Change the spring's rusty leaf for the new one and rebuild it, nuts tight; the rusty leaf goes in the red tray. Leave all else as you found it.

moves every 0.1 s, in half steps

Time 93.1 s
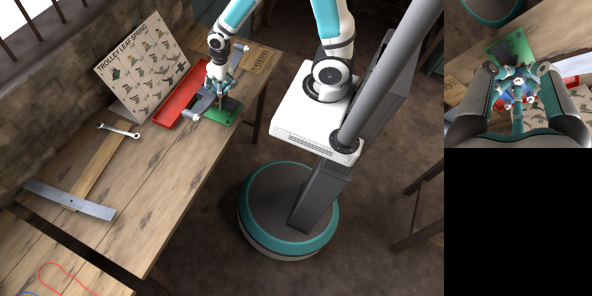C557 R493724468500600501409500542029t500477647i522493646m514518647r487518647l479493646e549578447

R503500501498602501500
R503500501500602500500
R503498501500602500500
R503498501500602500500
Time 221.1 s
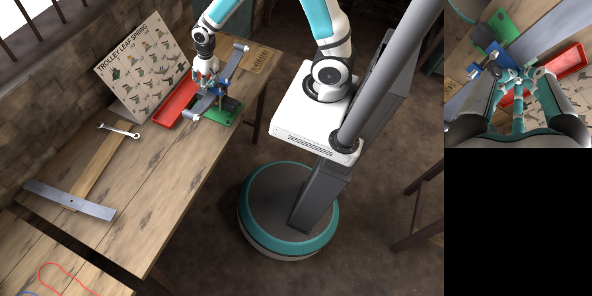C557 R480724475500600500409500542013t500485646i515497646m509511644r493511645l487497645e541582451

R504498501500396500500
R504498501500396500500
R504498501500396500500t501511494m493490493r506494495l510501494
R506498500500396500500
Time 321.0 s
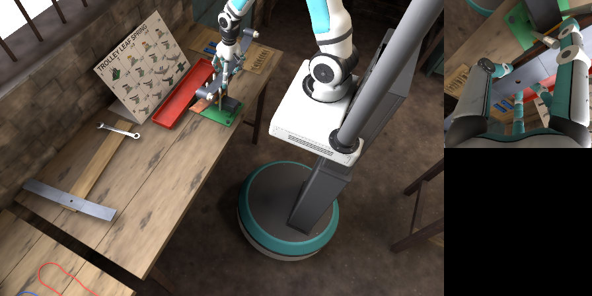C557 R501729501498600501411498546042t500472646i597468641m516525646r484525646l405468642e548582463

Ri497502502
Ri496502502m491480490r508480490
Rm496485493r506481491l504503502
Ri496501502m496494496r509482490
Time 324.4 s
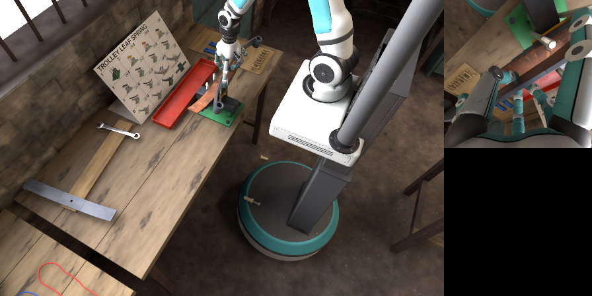C557 R501726500498600501411498545007t500489644i606465634m507510643r493510643l394465635e549581461

R500488500t500505498i494502504l506502504
R500492500t500505497i494502504r501499499l506502504
Ri494502504r502498499l506502504
Ri494502504l507502504
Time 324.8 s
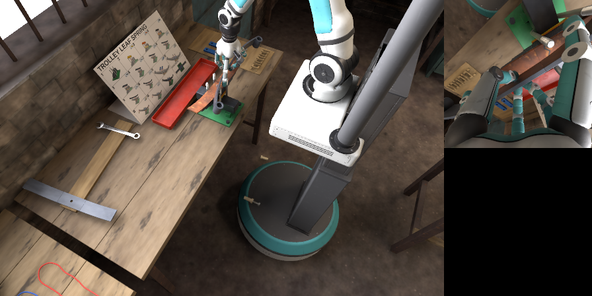C557 R501725500498600501411498545007t500489644i599467639m507509643r493509643l401468640e550581461

Ri494502504l507502504
Ri494503504l507502504
Ri494503504m498499500l506502503
Rt500507496i495502503m497498499r502497498l504501502
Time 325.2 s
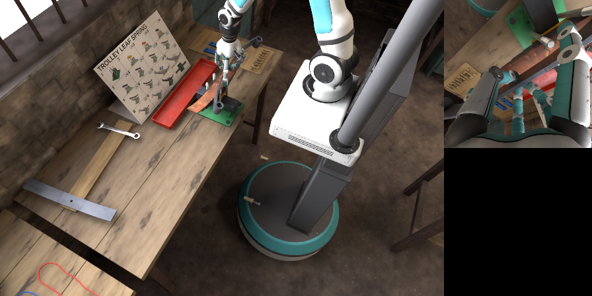C557 R501725500498600501411498545006t500489644i593469643m507509643r493509644l409470644e550581461

Rt500509495i496502502m496496498r504495497
R501496502
R501492502t500510494
R501490502m496496497
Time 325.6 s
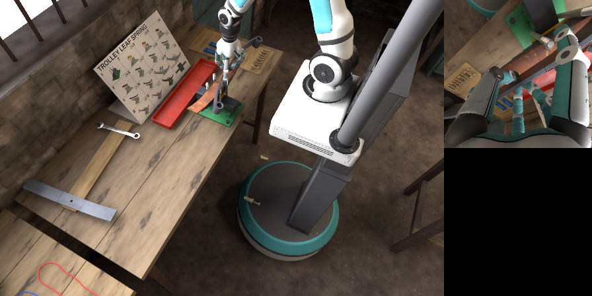C557 R502725500498600501411498545005t500489644i590470645m507508643r494509644l411471645e550581461

R499488503r504494496
R499484503
R499484503
R499484503t500511494
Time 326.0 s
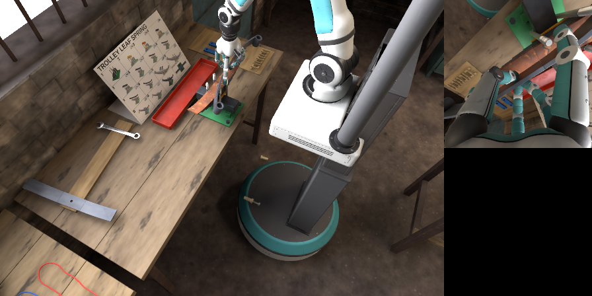C557 R501723500498600501411498545005t500489645i590470645m506507643r494508643l411471645e551580460

R499484503
R497486503
Rm496497498
Rt500511493
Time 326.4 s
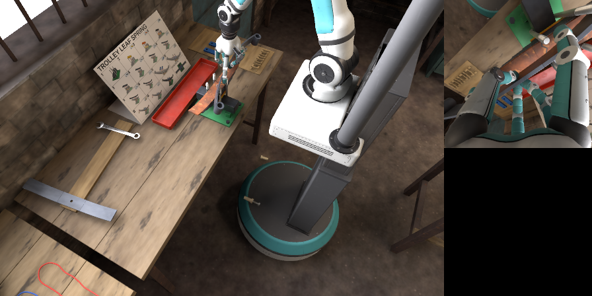C557 R501722500498600501411498545003t500489645i590470645m506506642r494507643l411471645e552580459

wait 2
Rt500518487i501500499m492492493r508490492l498500499
Rt500525481m489487488r512485487
Rt500525480i500501500l499500500
Rt500525480m488487487
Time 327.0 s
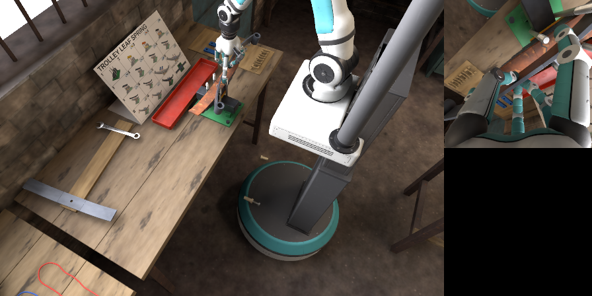C557 R501722501498600501411497545002t500490645i590470644m506506642r494507643l409471644e552580459

Rr512484486l501500501
hold
Rt500524481
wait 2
R503492501
R503490501499498498500
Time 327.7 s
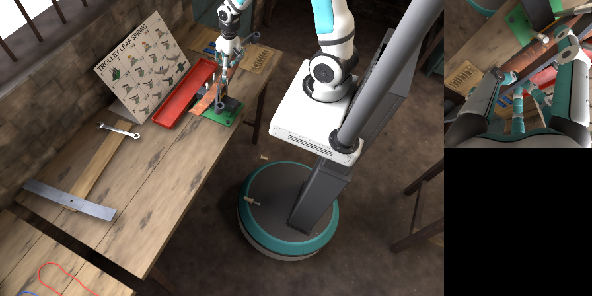C557 R501721501497600501411497545002t500491644i590471645m506506642r494507643l410471645e552579459

R503486501499496498500
R503484501498494501500
R504484501498494501500
R504484499499494498500
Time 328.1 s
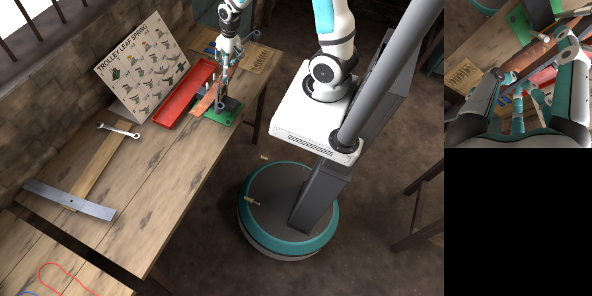C557 R501720501497600501409497542002t500490645i590471645m505506642r494507643l410471645e553579459

R502484499499496498500
R502486499500496500500
R502488499
R502482499499500498500
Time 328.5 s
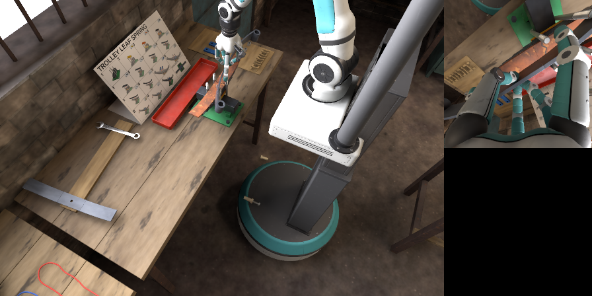C557 R501719501497600501408497539002t500490645i590471645m505506642r494506643l410471645e554578458

hold
hold
hold
R504492499499500496500
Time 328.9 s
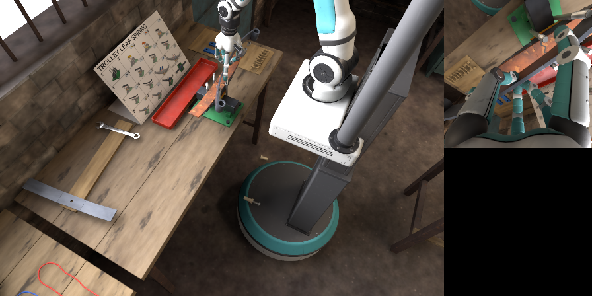C557 R501718501497600501408497539002t500490645i590471645m505506642r494507643l410471645e554578457

hold
hold
R503492501
hold
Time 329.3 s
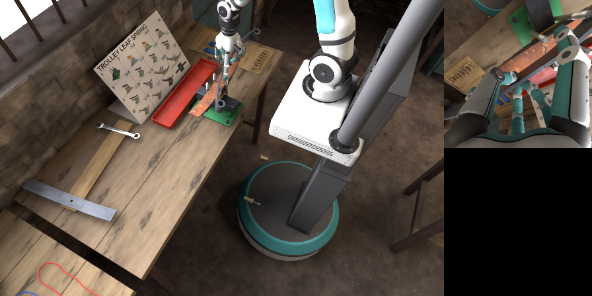C557 R501718501498600501408498540002t500490645i590471645m505506642r494507643l410471645e554578458

R502486499
R502476499
R504470499
R504468499
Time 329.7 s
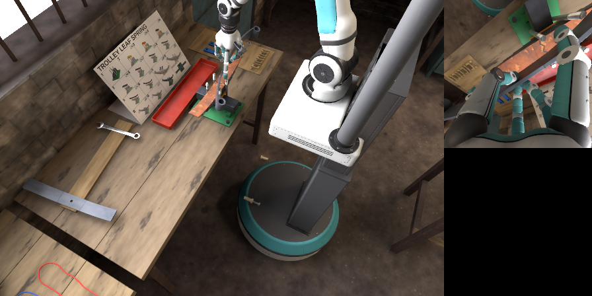C557 R501715501498600501408498540002t500490645i590471645m505506642r494507643l410471645e555577456

R504468499
R501468502
R503468501
R502468499
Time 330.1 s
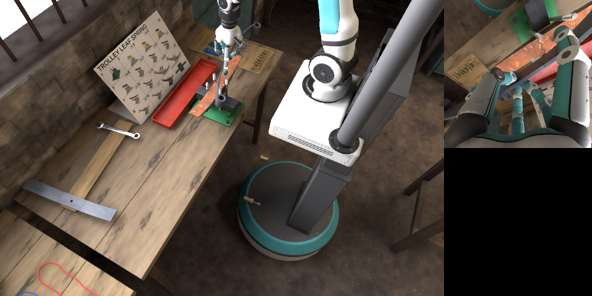C557 R501709501498600501408498540002t500490645i590471645m505506642r494507643l410471645e558576454

R502474499
hold
hold
hold
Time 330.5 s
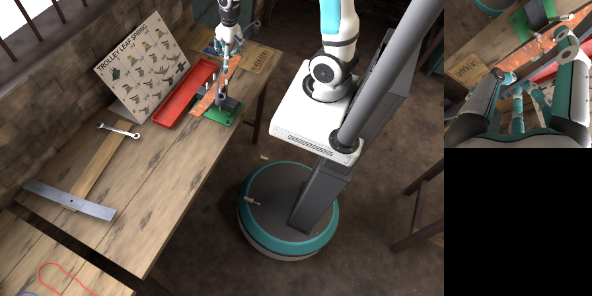C557 R501708501498600500408498540002t500490645i590471645m505506642r494507643l410471645e559575453

hold
hold
R504494499
hold
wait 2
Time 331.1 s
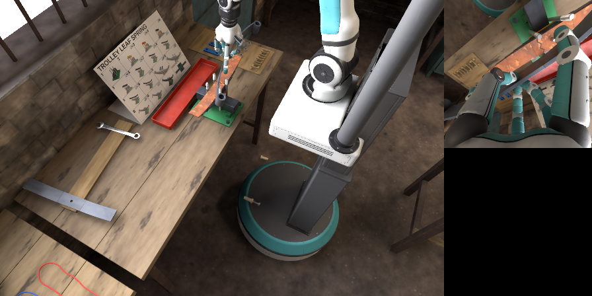C557 R501708501498600501408498540002t500490645i590471645m505506642r494507643l410471645e559575453

R497490491
R491488480
R485486467497500497500
R479488457497502497500
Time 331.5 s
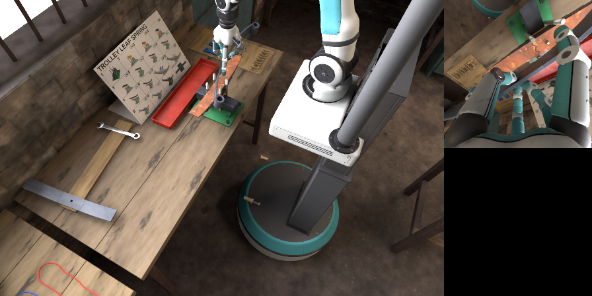C557 R499708496499600500408499539002t500490645i590471645m505506642r494507643l410471645e559575452

R474490448497502497500
R469492441496502495500
R469492439
R469490439497502497500
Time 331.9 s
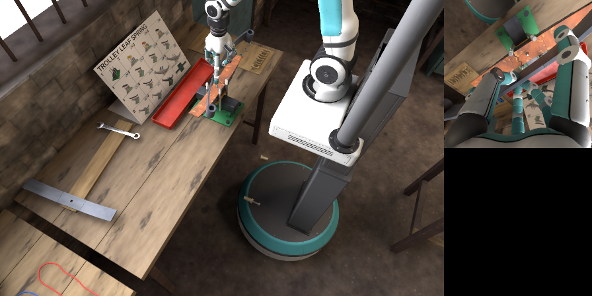C557 R492708484501600499409501541002t500490645i590471645m505506642r494507643l410471645e556575448

R469490439496502495500
R467490440496502495500
R467492440
R469492439497502497500
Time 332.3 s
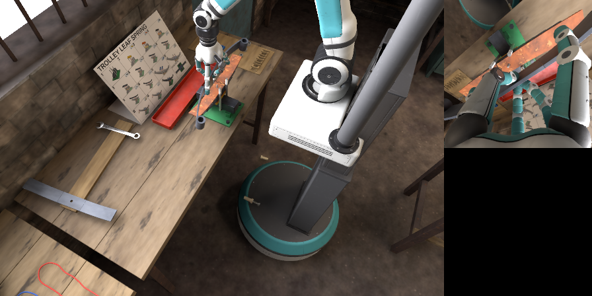C557 R484708470503600497409504542002t500490645i590471645m505506642r494507643l410471645e552576445

R469490439494502496500
R469490439494502496500
R467490441497502497500
R469492441497502497500
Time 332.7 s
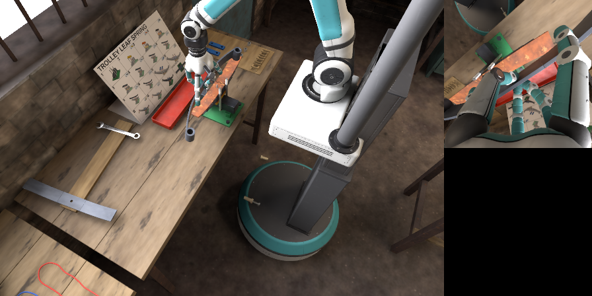C557 R476708456505600495410507544002t500490645i590471645m505506642r494507643l410471645e547578442

R469492439496502495500
R469490439496502495500
R467490440495502498500
R469490441495502498500
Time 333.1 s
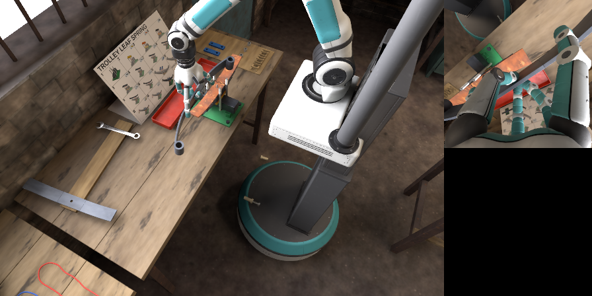C557 R468708442508599493411510545002t500490645i590471645m505506642r494507643l410471645e542580438

R469490441497502497500
R469490439496502495500
R467490440
R467490441495502498500
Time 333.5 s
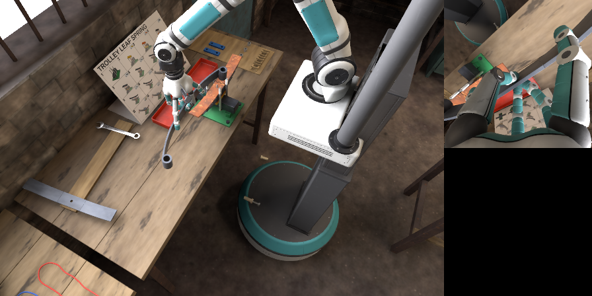C557 R460708429510599492412513546002t500490645i590471645m505506642r494507643l410471645e536583434

R469490441495502498500
R469490439496502495500
R469490439496502495500
R467492440495502498500
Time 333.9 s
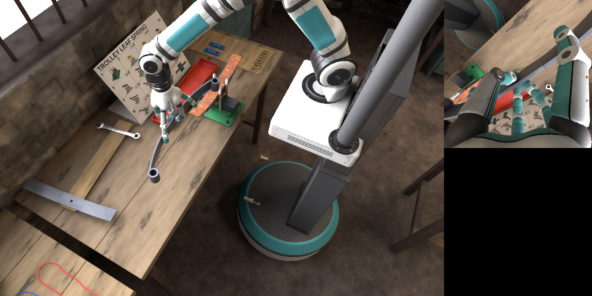C557 R453708415512599489413516547002t500490645i590471645m505506642r494507643l410471645e529588429

R467492441495502498500
R469490441496502495500
R469488439
R469490439497502497500
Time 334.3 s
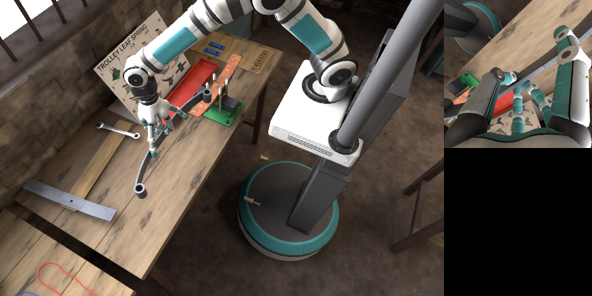C557 R445708401514598488414518548002t500490645i590471645m505506642r494507643l410471645e523593424

R469490441495502498500
R469492441494502496500
R468498443
R471510446497502497500
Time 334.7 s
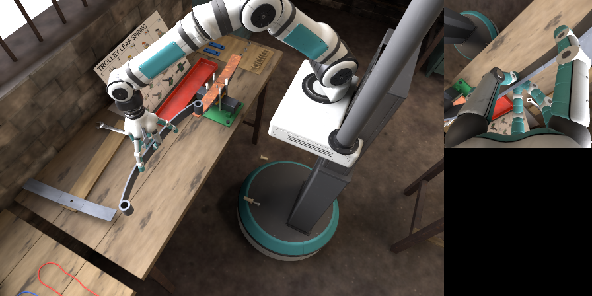C557 R437709388516598485415521549002t500491645i590471645m505506642r494507643l410471645e516601418

R481530462
R490548478
R497558492497500499500
R502560499
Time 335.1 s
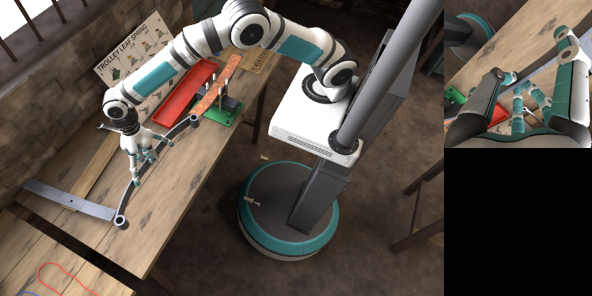C557 R433720381517597485416522549001t500491644i590471645m505506642r494507643l410471645e510610415

R503562503
R503562503
R503560503
R503560501
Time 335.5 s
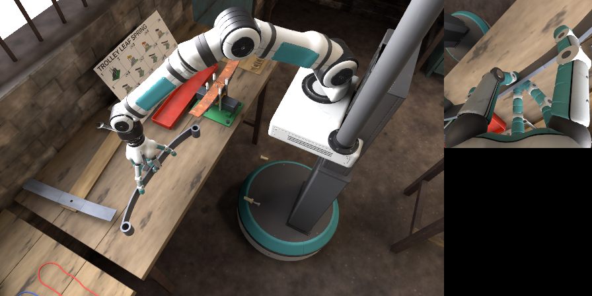C557 R433736382517597484416522549001t500491644i590471645m505506642r494507643l410471645e506618414

R503560501
R503558503
R503548503
R503538503
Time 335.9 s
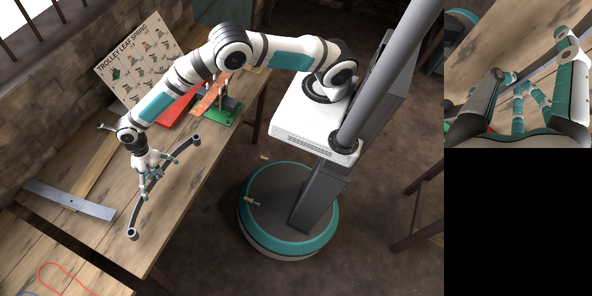C557 R433751382517597484416522549002t500491644i590471645m505506642r494507643l410471645e502627413

R503526501
R503514501
R503502501
hold
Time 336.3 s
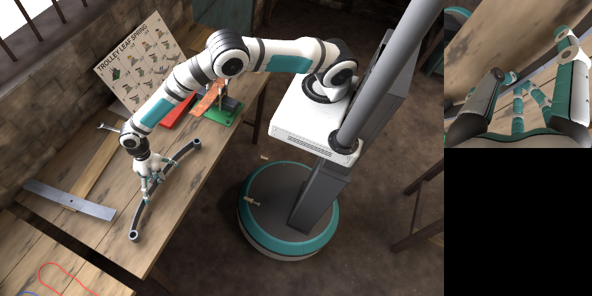C557 R433757382517597484416522549001t500491644i590471645m505506642r494507643l410471645e501631412

hold
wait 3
R503488503
hold
R503488501
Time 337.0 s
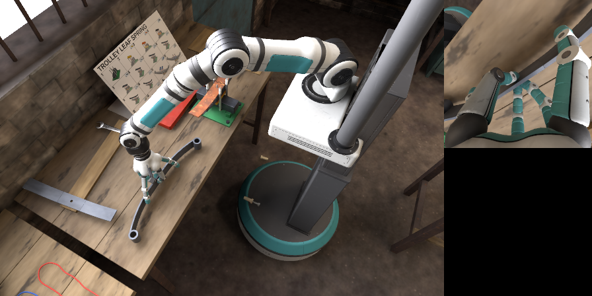C557 R434757382516597484416522549001t500491644i590471645m505506642r494507643l410471645e501631412

hold
hold
R503496501
R503502501
R503504501
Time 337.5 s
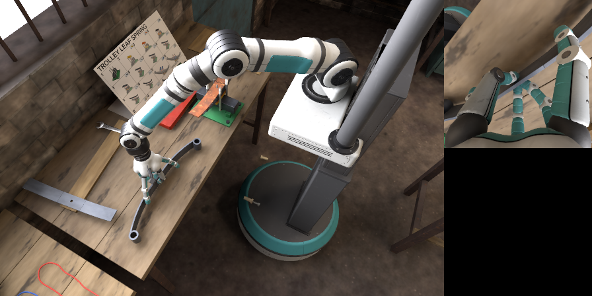C557 R433758382516597484416522549001t500491644i590471645m505506642r494507643l410471645e500632412

R503502501
R503500503
R503496501
R503494501
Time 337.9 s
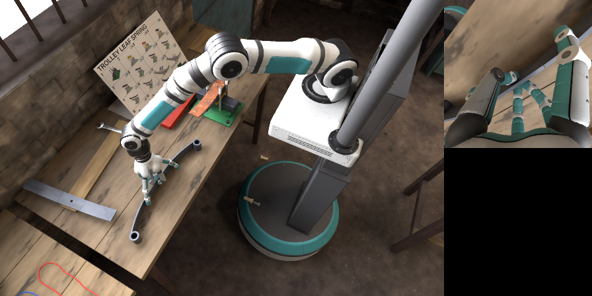C557 R433760382516597484416522549001t500491644i590471645m505506642r494507643l410471645e500633412

hold
hold
R503496501
R503498501
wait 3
R503490501
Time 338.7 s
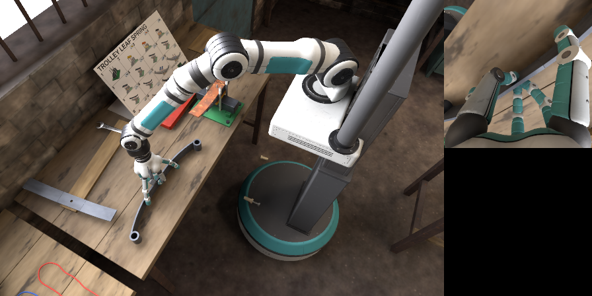C557 R433760382516597484416522549001t500491644i590471645m505506642r494507643l410471645e500634412

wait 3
R503490501
hold
hold
Rm490487487r511484486
